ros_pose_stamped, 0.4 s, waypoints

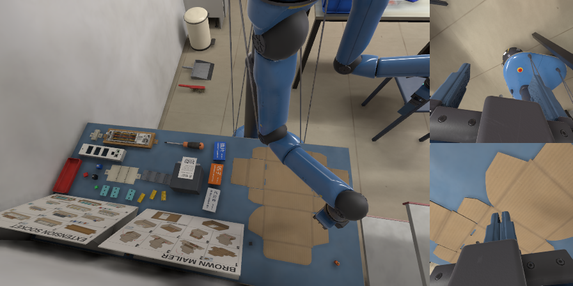R 442 -279 107, 0 0 -100, -4 -100 0, 4. L 387 358 108, 0 0 -100, 0 -100 0, 94. Base. Camera 331 -563 921, -40 21 -89, 63 77 -10
right_pose: {position: {x: 0.4421, y: -0.2786, z: 0.1067}, orientation: {x: 1.000, y: -0.021, z: 0.002, w: 0.001}}
right_gripper: {position: 0.0040}
left_pose: {position: {x: 0.3873, y: 0.3583, z: 0.1077}, orientation: {x: -1.000, y: 0.000, z: 0.000, w: 0.001}}
left_gripper: {position: 0.0940}
base: {forward: 0.0000, left: 0.0000, turn_left: 0.000}

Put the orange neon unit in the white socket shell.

right_pose: {position: {x: 0.5819, y: -0.3244, z: 0.0624}, orientation: {x: 1.000, y: -0.011, z: -0.001, w: 0.000}}
right_gripper: {position: 0.0200}
left_pose: {position: {x: 0.3876, y: 0.3597, z: 0.1069}, orientation: {x: -1.000, y: 0.000, z: 0.000, w: 0.000}}
base: {forward: 0.0002, left: 0.0004, turn_left: 0.000}
